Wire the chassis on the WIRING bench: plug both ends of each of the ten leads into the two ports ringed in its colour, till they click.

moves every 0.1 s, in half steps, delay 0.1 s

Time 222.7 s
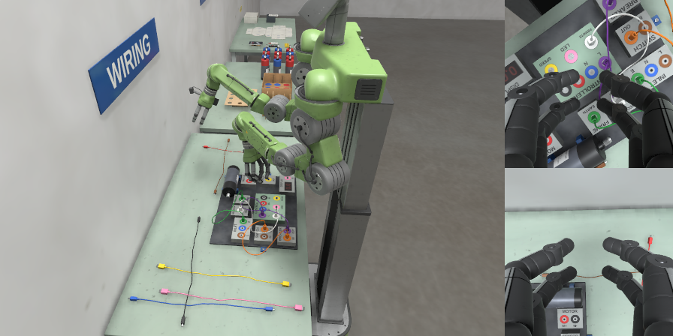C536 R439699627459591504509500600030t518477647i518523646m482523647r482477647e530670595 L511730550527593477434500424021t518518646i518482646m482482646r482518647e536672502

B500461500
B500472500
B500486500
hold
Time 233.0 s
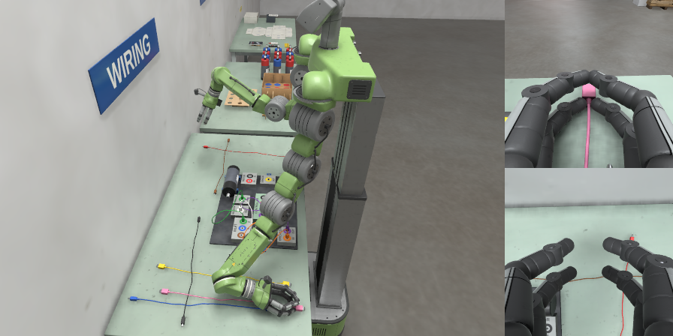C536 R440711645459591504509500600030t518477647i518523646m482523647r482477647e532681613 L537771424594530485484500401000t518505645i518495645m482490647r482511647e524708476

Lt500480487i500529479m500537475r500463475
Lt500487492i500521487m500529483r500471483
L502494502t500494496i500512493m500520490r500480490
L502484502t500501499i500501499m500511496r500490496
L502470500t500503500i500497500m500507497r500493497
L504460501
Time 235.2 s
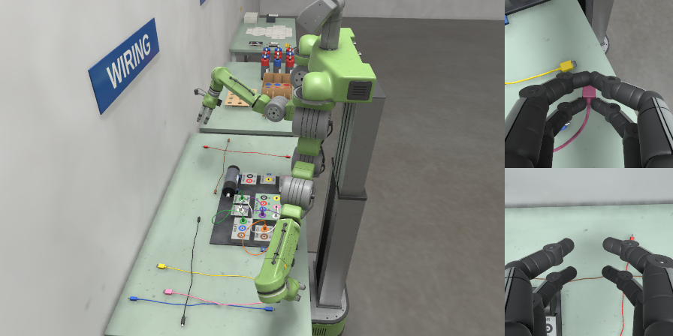C536 R440711645459591504509500600030t518477647i518523646m482523647r482477647e531681613 L533751427528579554588500453000t518505641i518496642m482490647r482511647e537680463

L493474507480446507500t500482488i500527480m500541470r500459470
L491474506481446505500t500488492i500520487m500534478r500466478e526498546
L488474508479446502500t500495497i500511494m500526486r500474486e522504549
Re500500500 L488474508482446501500t500501500i500502499m500517492r500483492e519512550
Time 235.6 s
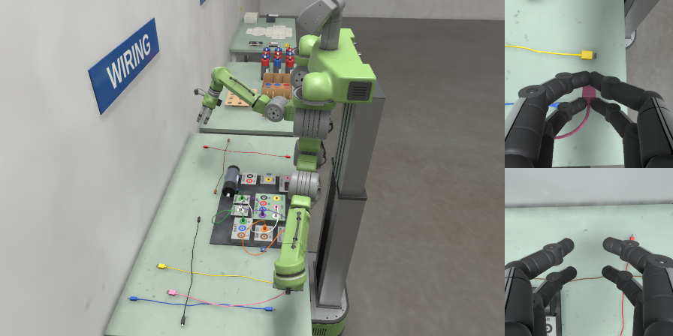C536 R440711645459591504509500600030t518477647i518523646m482523647r482477647e531681613 L530746428504588547600500492000t518505641i518495642m482490647r482511647e543679471

L487470506484444499500t500507503i500493504m500507497r500493497
L485468505486444499500
L483466503488444498500t500501500i500499500m500512495r500488495
L481464503491444496500t500481490i500526483m500533479r500467479
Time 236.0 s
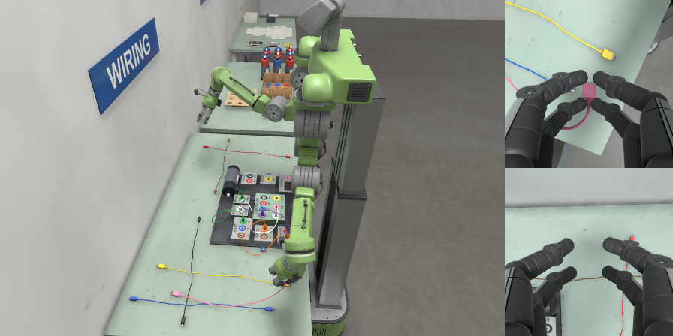C536 R440711645459591504509500600030t518477647i518523646m482523647r482477647e531681613 L526740429488593533595500532006t518512644i518490645m482490647r482511647e547683482

L480462500494442497500t500467478i500542463m500548458r500451459
L480458500498442500500t500470477i500539462m500552451r500448452
L480454500504444503500t500477483i500533473m500547461r500453462
L478452498507444505500t500483488i500526481m500541470r500459470
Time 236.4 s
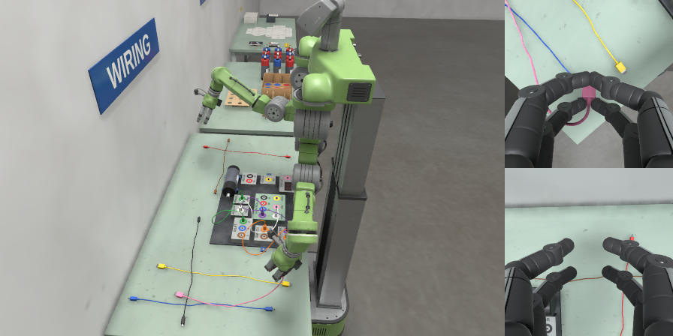C536 R440711645459591504509500600030t518477647i518523646m482523647r482477647e531681613 L521731428478595522573501569000t518505641i518496641m482490647r482511647e548685488

L476448498510446512500t500489493i500519488m500534478r500466478
L474444497512446521500t500495497i500510495m500526486r500474486
L474438499513450527500t500501500i500502500m500517492r500483492
L473434501514456533500t500507503i500493504m500507497r500493497
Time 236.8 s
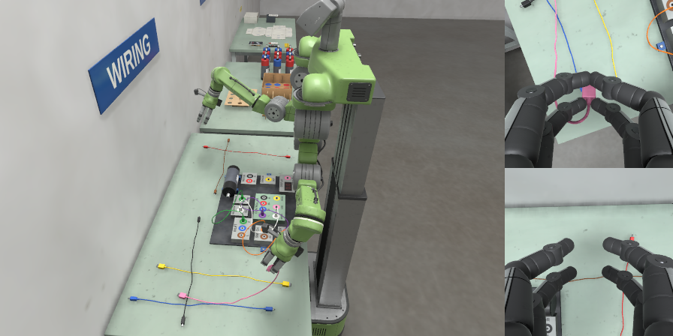C536 R440711645459591504509500600030t518477647i518523646m482523647r482477647e531681613 L515720428460590517540501592000t518507641i518496642m482490647r482511647e549685490

L469428502512462543500i500493504
L465424502511468549500t500500501i500499501m500512495r500488495
L463418503511480553500t500481490i500525484m500533479r500467479
L460412507510494557500t500467478i500542463m500548458r500451459
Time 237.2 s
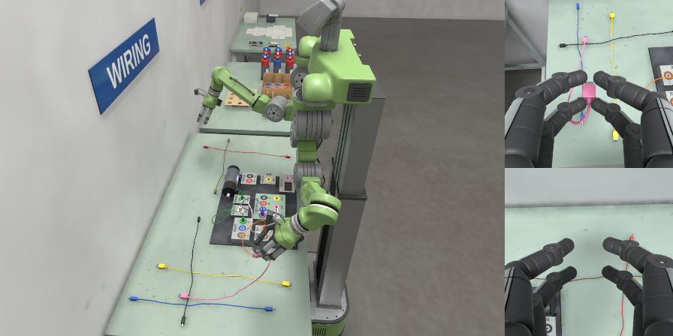C536 R440711645459591504509500600030t518477647i518523646m482523647r482477647e531681613 L506703428431571510515500599002t518510643i518492644m482490647r482511647e550686493

L454404506510506557500t500470477i500540462m500552452r500448452
L450402505510516555500t500476483i500533472m500547461r500453461
L446396504509524552500t500483488i500526481m500541470r500459470
L442392504510528547500t500489493i500519488m500534478r500466479
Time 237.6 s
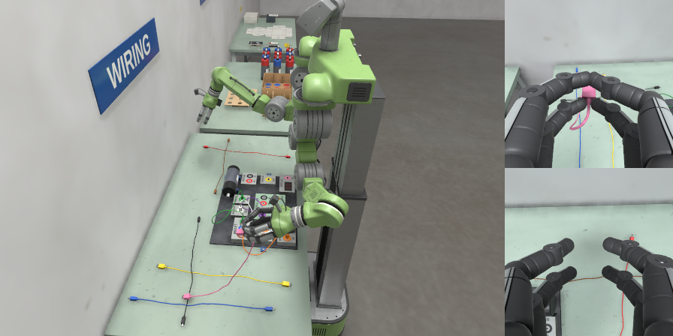C536 R440711645459591504509500600030t518477647i518523646m482523647r482477647e531681613 L495682430410538519521499598000t518505640i518496641m482490647r482511647e551685491

L438390503511530539500t500495497i500510495m500526486r500474486
L438390505510528532500t500501500i500502500m500517492r500483492
L438390505510526524500t500507503i500493504m500507497r500493497
L436390504507526516500i500493504
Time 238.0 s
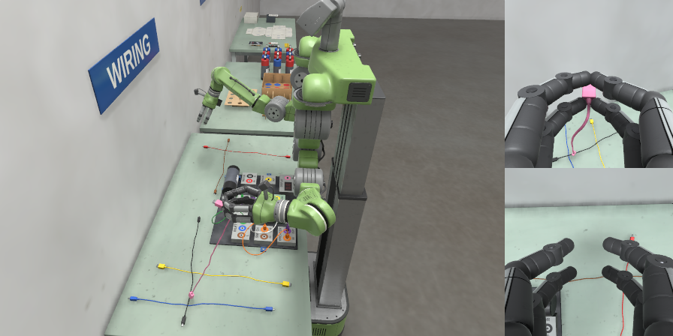C536 R440711645459591504509500600030t518477647i518523646m482523647r482477647e531681613 L482658431409511541541500591000t518508641i518495642m482490647r482511647e548681478

L436388506504524511500t500500501i500499501m500512495r500488495
L436390506503524507500t500481490i500525483m500533479r500467479
L450414505503518505500t500467478i500542463m500548458r500451459
L469446504502512502500t500470477i500539462m500552452r500448452
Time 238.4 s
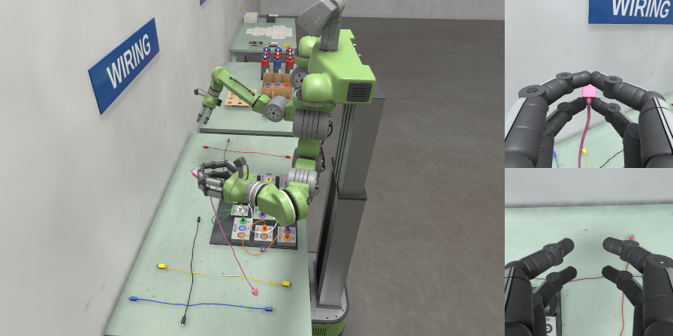C536 R440711645459591504509500600030t518477647i518523646m482523647r482477647e531681613 L468634433419504558558500581000t518506641i518496642m482490647r482511647e540671463

L487474504t500476483i500533473m500547461r500453461
Lt500483488i500526481m500541470r500459470
Lt500489493i500519488m500534478r500466478
Lt500495497i500510495m500526486r500474486e492534478
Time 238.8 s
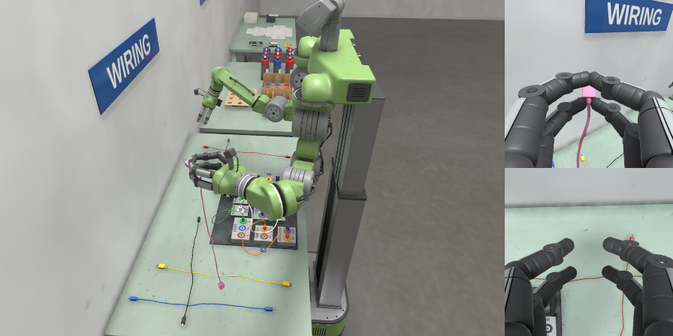C536 R440711645459591504509500600030t518477647i518523646m482523647r482477647e531681613 L465630433421503561561500579000t518505640i518496641m482490647r482511647e536666458

Lt500501500i500502500m500517492r500483492
Lt500507503i500493504m500507497r500493497
Li500493504
Lt500500501i500499501m500512495r500488495
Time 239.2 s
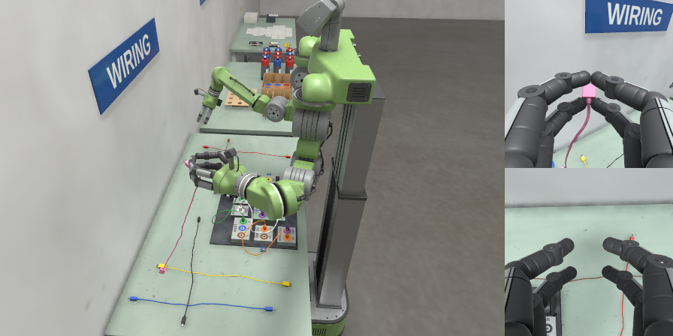C536 R440711645459591504509500600030t518477647i518523646m482523647r482477647e531681613 L465630433421503561561500580002t518510642i518493644m482490647r482511647e536666458

L504498503t500481490i500525484m500533479r500467479
Lt500467478i500543463m500548458r500451459
Lt500470477i500540462m500552452r500448452
Lt500477483i500533472m500547461r500453461
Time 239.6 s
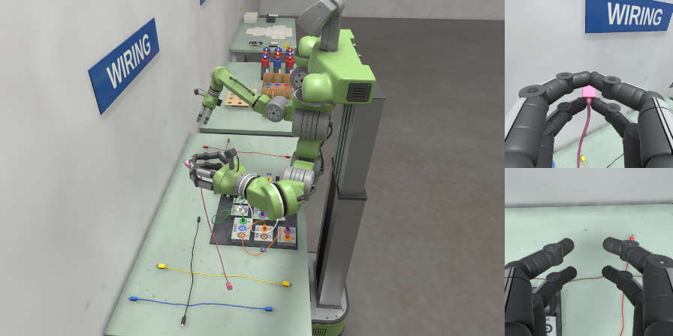C536 R440711645459591504509500600030t518477647i518523646m482523647r482477647e531681613 L465630433421503561561500580000t518505641i518496642m482490647r482511647e536666458

Lt500483488i500527480m500541470r500459470
Lt500490493i500519487m500534478r500466478 B497498500
Lt500496497i500511494m500526486r500474486 B490495500
Lt500501501i500502500m500517492r500483492 B479490500
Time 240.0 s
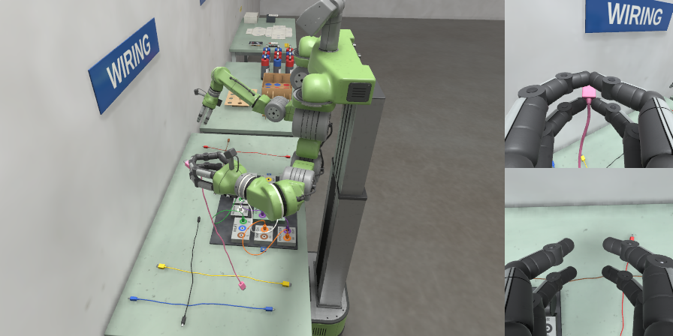C536 R441711645459591504509500600030t518477647i518523646m482523647r482477647e532681613 L465630433421503561561499580000t518506640i518496642m482490647r482511647e537666459

Lt500507503i500493504m500507497r500493497 B468485500
Lt500506503i500493504 B459480500
Lt500504502 B452476500
Lt500484493i500521487m500530483r500470483 B446473499
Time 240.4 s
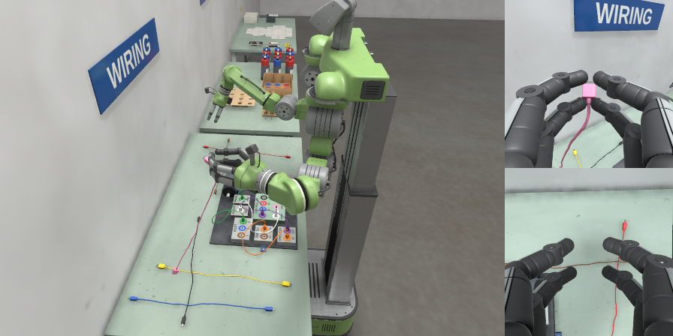C536 R456711651459591504509500600030t518477647i518523646m482523647r482477647e545681618 L481630439421503561561500580006t518512643i518490645m482490647r482511647e550666464

Lt500468480i500541466m500546462r500454463 B442471499
Lt500467474i500543458m500552449r500448450 B441470500
Lt500475481i500535470m500548459r500452459 B441471500
Lt500481487i500528479m500542468r500457469 B443472500
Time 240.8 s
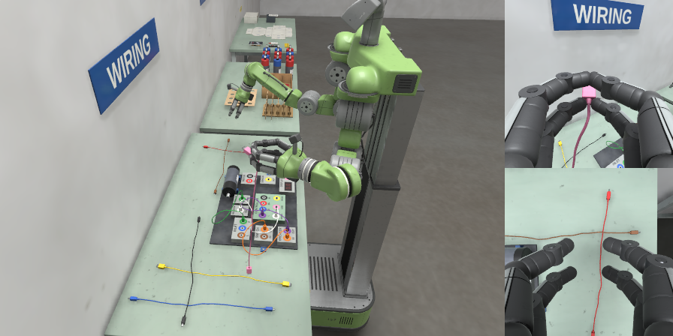C536 R482711662459591504509500600030t518477647i518523646m482523647r482477647e570681628 L507630450421503561561500579000t518505640i518496641m482490647r482511647e574666474

Lt500488493i500521487m500536477r500464477 B446473500
Lt500494496i500513493m500528484r500472484 B452476500
Lt500501500i500504499m500519491r500481491 B459480500
Lt500506503i500494504m500508497r500491497 B468484500
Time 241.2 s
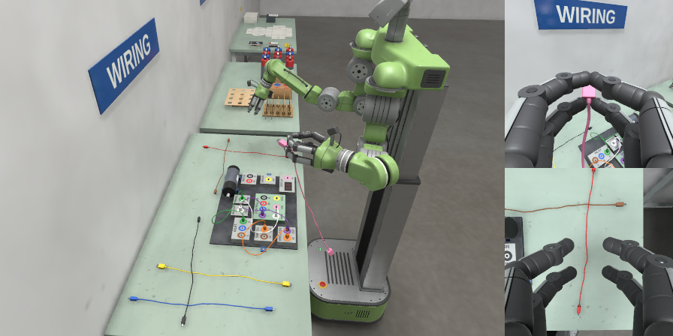C536 R506710671459591504509500600030t518477647i518523646m482523647r482477647e594681637 L531629459421503561561500579000t518506641i518496642m482490647r482511647e599666483

Lt500506503i500493504m500507497r500493497 B477489500
Lt500504502 B488494500
Lt500484492i500521487m500530483r500470483
Lt500469480i500541467m500546463r500454463
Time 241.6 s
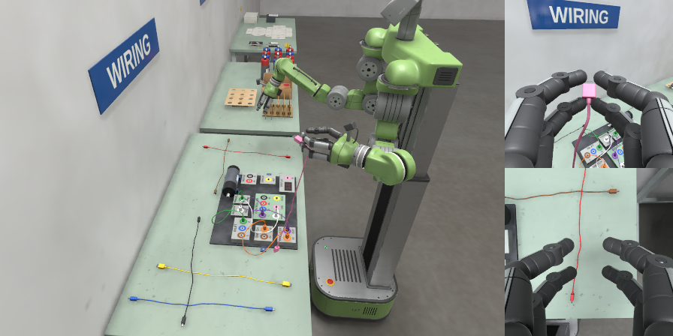C536 R515710675459591503509500600030t518477647i518523646m482523647r482477647e605681641 L540629463421503561561500580006t518512644i518490646m482490647r482511647e610666487

Lt500467475i500542458m500552449r500448450
Lt500474481i500535469m500549458r500451458
Lt500481487i500529478m500543467r500457468
Lt500487492i500522485m500537476r500464476
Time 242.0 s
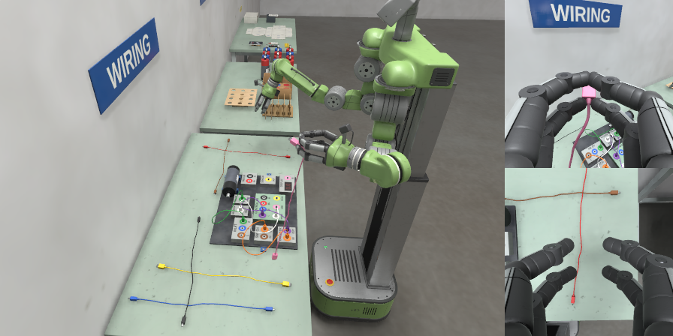C536 R513711674459591504509500600030t518477647i518523646m482523647r482477647e605681641 L537630462421503561561499579000t518504640i518496642m482490647r482510647e609666487

Lt500493496i500514492m500529484r500472484
L502498502t500500499i500505498m500520490r500481490
Lt500506503i500496503m500510496r500491496
Lt500506503i500493504m500507497r500493497
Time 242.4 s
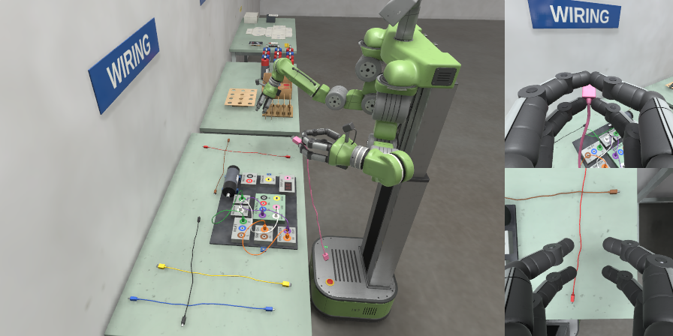C536 R514711674459591504509500600030t518477647i518523646m482523647r482477647e605681641 L539630462421503561561500579000t518507641i518495642m482490647r482511647e609666487

hold
Lt500485492i500520487m500530482r500470483
Lt500469480i500540466m500546462r500454463
Lt500467475i500542458m500552449r500448450
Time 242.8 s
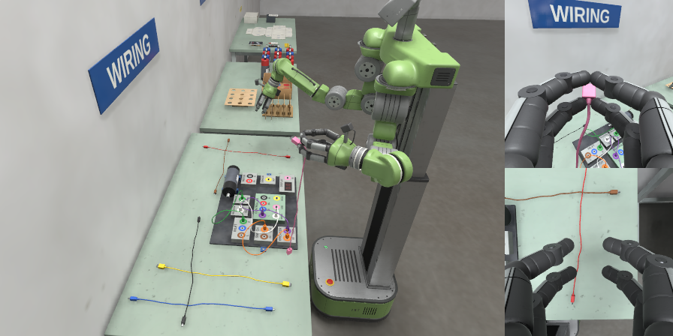C536 R514711674459591504509500600030t518477647i518523646m482523647r482477647e605681641 L538630462421503561561500579000t518506641i518496642m482490647r482511647e609666487

Lt500475482i500535470m500548459r500452459
Lt500481487i500528479m500543468r500457468
L501498504t500488492i500521486m500536476r500464477
Re500498500 L497498514500504500500t500494496i500513493m500528484r500472484e494510499
